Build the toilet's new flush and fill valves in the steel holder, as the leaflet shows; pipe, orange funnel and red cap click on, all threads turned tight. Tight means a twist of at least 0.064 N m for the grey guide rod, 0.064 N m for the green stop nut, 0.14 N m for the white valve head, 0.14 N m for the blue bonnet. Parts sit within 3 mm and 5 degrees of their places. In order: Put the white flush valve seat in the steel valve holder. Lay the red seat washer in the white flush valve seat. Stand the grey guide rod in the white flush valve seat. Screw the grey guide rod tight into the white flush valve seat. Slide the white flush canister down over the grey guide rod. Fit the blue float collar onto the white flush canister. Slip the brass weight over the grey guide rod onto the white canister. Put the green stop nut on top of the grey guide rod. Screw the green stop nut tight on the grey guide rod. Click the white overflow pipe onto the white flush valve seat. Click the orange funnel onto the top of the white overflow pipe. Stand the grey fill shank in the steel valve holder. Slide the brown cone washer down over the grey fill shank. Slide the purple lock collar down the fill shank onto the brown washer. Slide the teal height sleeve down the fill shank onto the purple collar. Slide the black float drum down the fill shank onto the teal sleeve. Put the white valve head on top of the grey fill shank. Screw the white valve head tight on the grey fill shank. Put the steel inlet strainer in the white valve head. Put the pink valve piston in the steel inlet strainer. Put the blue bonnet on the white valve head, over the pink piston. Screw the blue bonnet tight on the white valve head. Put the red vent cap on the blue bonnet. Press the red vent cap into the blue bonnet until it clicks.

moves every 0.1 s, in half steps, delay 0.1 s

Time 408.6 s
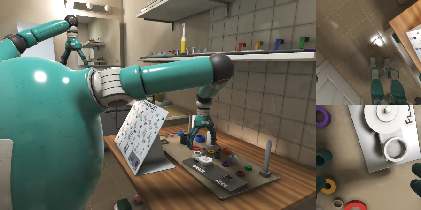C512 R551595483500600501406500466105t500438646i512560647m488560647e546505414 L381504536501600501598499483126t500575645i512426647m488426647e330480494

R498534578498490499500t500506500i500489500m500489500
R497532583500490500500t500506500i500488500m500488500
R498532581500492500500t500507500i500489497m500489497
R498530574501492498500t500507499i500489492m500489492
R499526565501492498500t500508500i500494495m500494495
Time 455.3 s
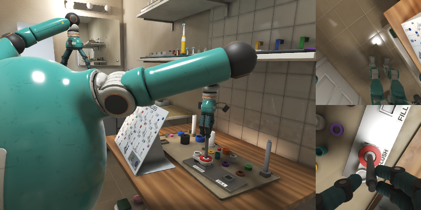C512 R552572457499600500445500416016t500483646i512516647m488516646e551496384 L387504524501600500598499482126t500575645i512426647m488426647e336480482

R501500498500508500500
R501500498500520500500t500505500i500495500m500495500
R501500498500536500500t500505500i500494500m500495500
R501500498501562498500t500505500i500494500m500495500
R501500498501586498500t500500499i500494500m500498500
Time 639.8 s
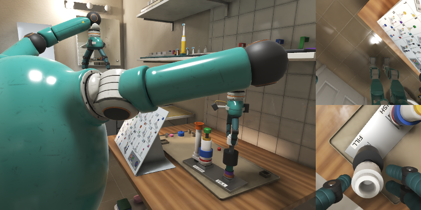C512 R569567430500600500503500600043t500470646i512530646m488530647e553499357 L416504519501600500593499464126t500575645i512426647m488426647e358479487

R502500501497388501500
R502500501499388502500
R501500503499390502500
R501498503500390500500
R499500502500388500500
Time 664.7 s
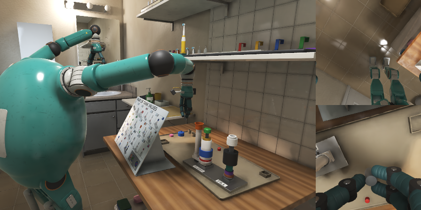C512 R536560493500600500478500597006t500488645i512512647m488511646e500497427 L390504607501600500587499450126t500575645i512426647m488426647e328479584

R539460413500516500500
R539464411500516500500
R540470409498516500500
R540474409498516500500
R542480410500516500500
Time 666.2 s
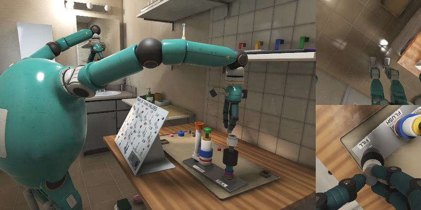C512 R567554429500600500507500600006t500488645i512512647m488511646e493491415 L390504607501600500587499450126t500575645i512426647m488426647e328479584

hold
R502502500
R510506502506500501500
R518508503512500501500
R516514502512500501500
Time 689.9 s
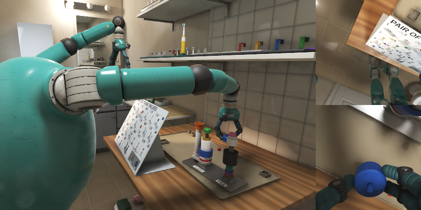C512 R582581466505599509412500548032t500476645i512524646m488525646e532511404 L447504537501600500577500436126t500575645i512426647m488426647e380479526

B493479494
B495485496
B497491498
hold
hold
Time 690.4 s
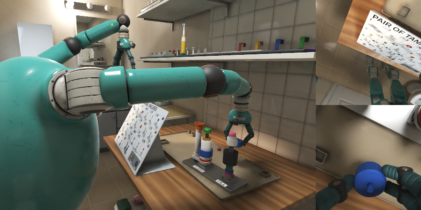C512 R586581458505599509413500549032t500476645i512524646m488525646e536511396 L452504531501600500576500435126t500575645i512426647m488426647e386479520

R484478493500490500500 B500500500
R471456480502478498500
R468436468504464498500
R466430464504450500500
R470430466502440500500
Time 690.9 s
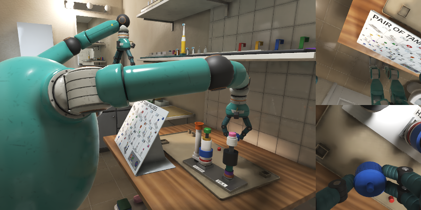C512 R578566452503599513402501518032t500476645i512524646m488525646e538503382 L451504531501600500576499435126t500575645i512426647m488426647e385479520

R476438464500438502500
R482446463498436502500e496474466
R485454461498438502500e496476470
R481468457496446502500
R477480456494456500500
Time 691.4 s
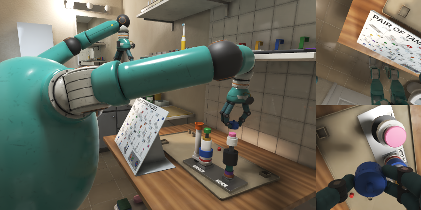C512 R573554441496599511407500464032t500476645i512524646m488525646e537497371 L451504531501600500576499435126t500575645i512426647m488426647e386479520

R486490473496474500500
hold
R500502500
hold
R500500498
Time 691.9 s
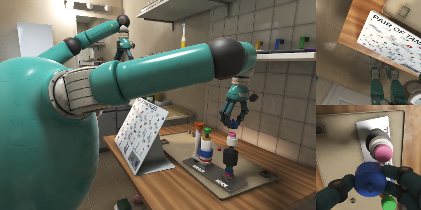C512 R572554438495599509410500457032t500476645i512524646m488525646e537496368 L451504531501600500576499435126t500575645i512426647m488426647e386479520

R497500488
R494502478
R490504469
R490506465
R494512476
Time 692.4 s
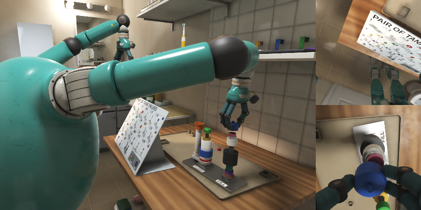C512 R570554432495599509410500457032t500476645i512524646m488525646e536496361 L451504531501600500576499435126t500575645i512426647m488426647e386479520

R499516492
R500518500498500500500
R500518500
R500514500
R500508500
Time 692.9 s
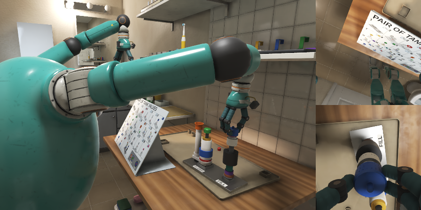C512 R570559431496600508410500457032t500476645i512524646m488525646e536497360 L451504531501600500576499435126t500575645i512426647m488426647e386479520

R500504500
hold
hold
hold
R500500500500524502500
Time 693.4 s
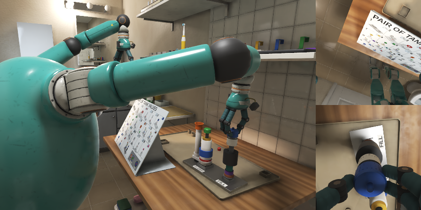C512 R570559431496600508409499459032t500476645i512524646m488525646e536497360 L451504531501600500576499435126t500575645i512426647m488426647e386479520

R500500500498552504500e498492502
R500500498498580506500
R500500498495602508500
R500504498495612510500
R500500500495612508500e498492500
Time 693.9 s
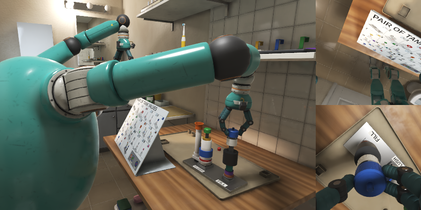C512 R570560430496600509410492543032t500476645i512524646m488525646e536496360 L452504531501600500576499435126t500575645i512426647m488426647e386479520

R498500498495614508500
R498500498495614510500
R498500500495614510500e498492502
R498500500495614510500
R498500500495614508500
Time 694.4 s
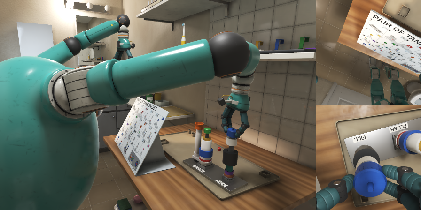C512 R569560430496600508496492600031t500476645i512524646m488525646e535494360 L451504531501600500576499435126t500575645i512426647m488426647e385479520

R500502500495614508500e498494500
R500502500497612510500
R498500502497614510500
R498500500495614510500e498490502
R500502502495614510500
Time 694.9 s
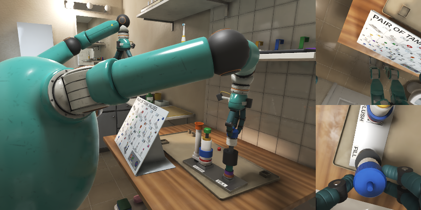C512 R569560430496600509580498560031t500476645i512524646m488524646e535492360 L451504531501600500576499435126t500575645i512426647m488426647e386479520

R500502502495614508500
R500500502495614508500
R500502502495612510500e498490506
R500502502495612510500
R502500502495614508500
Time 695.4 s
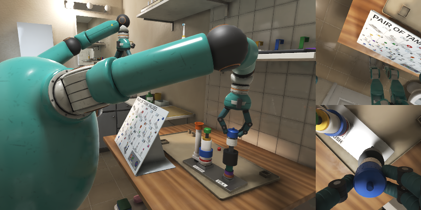C512 R569560431496600508585508448031t500476645i512524646m488524646e534490361 L451504531501600500576499435126t500575645i512426647m488426647e386479520

R502502502495614508500
R502502502497614510500e498492504
R500502500497614510500
R500502500495614510500
R500502500495604508500e498490506
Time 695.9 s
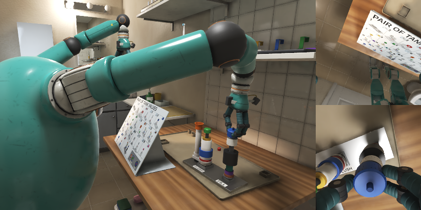C512 R569560431496600509494508401031t500476645i512524646m488524646e534489362 L451504531501600500576499435126t500575645i512426647m488426647e386479520

R502502502498566506500
R500502502500524502500
hold
hold
R502502500500498500500t500510497i500492498m500493499
R502502500500492500500t500503499i500497499m500498499
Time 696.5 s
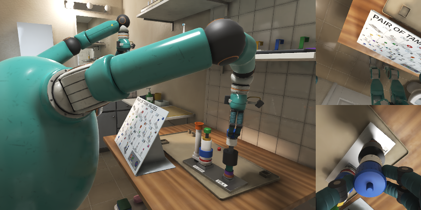C512 R569560431496600509475507403031t500476645i512524646m488524646e534488363 L451504531501600500576499435126t500575645i512426647m488426647e386479520

R500502500500482498500t500499500i500501500m500501500
R500500500502468496500t500498500i500502500m500502500
R500500500502436494500t500498499i500504500m500504500
R500500500501406492500t500497499i500504500m500504500
R498500500501394492500t500495500i500505501m500504501e502502502
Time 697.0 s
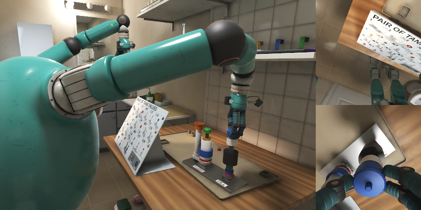C512 R569560431496600508513508401038t500473645i512527646m488527646e534489362 L451504531501600500576499435126t500575645i512426647m488426647e385479520

R498500500501392492500i500503501
R498500500499392492500i500501500
R500496500499392492500t500499500
R500500498496392494500e502502506
R500502498496392496500
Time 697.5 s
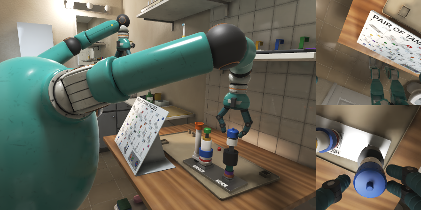C512 R569560431499600503595502469045t500468645i512530646m488530647e535490363 L451504531501600500576499435126t500575645i512426647m488426647e385479520

R500500500496392498500
R500500500496392498500
R500500500498392498500e500498504
R500500498498392500500
R500500500498392500500
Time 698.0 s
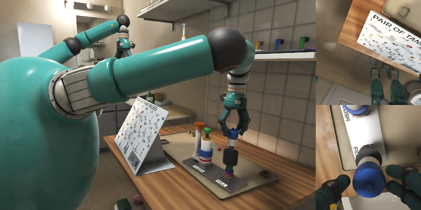C512 R569560430500600500576500565045t500468645i512530646m488530647e535491364 L451503531501600500576499435126t500575645i512426647m488426647e385479520

R502502500500392500500
R502500500500390502500
R502500498500390502500e500502500
R500500500500392500500
R500498502500392500500
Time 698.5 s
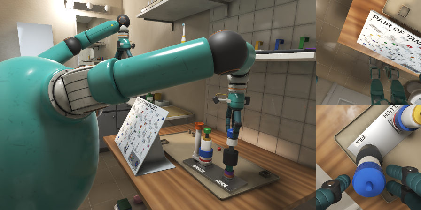C512 R569560430500600500493500600045t500468645i512530646m488530647e535493363 L451504531501600500576499435126t500575645i512426647m488426647e385479520

R502502500498392502500
R502502500498392500500e502504502
R502500502500390500500
R500498502500392502500
R500500500500392502500e502502502
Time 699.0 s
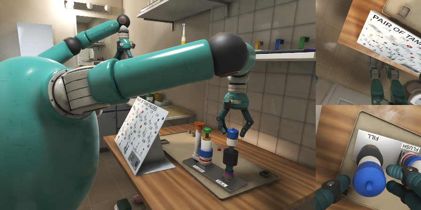C512 R570560431500600500411500545045t500468645i512530646m488530647e536495364 L451504531501600500576499435126t500575645i512426647m488426647e385479520

R500502500500392500500
R500500502500392500500
R500498502500398500500
R500500500500436500500
hold
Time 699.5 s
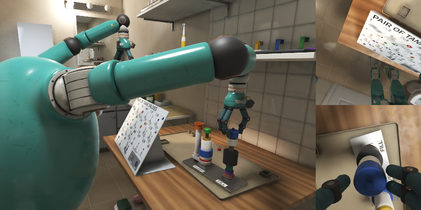C512 R570560431500600500413500450045t500468645i512530646m488530647e536496363 L451504531501600500576499435126t500575645i512426647m488426647e385479520

hold
R500500500500500500500
hold
Rt500504500i500496500m500496500
R500500500500504500500t500505500m500495500
R500500500500508500500t500505500i500495500m500495500
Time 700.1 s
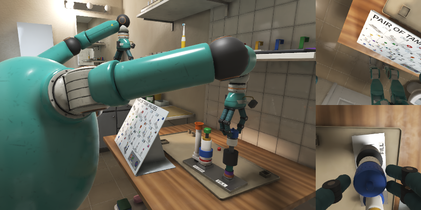C512 R570560431500600500413500451038t500472645i512527646m488527647e536496363 L451504531501600500576499435126t500575645i512426647m488426647e385479520

R500500500500520500500t500505500i500496500m500495500
R500500500500536500500t500505500i500496500m500495500e498492502
R500500500500566500500t500499500i500499500m500499500
R500500500500592500500t500504499i500497500m500496499
R500502498500604500500t500510497i500494498m500492498
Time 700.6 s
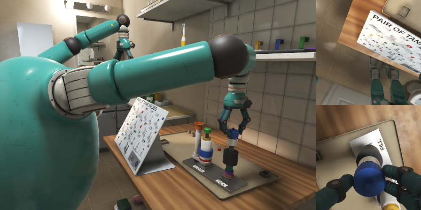C512 R570560431500600500400500507034t500474645i512524647m488525647e536495363 L451504531501600500576499435126t500575645i512426647m488426647e385479520

R500502498500608500500t500514495i500491497m500490497e498492500
R500500498500608498500t500513496i500491497
R498500500500606498500t500513496i500490497m500490497
R498500500500606498500
R500500500500608500500e498494502
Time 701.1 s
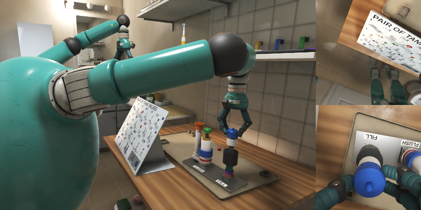C512 R569560430500600500453500588031t500476645i512524646m488524646e536494363 L451504531501600500576499435126t500575645i512426647m488426647e386479520

R500500500502608500500i500490498m500490497
R498500500500606498500
R498500498500606500500e498490502
R498500500500606500500
R500500502500608498500
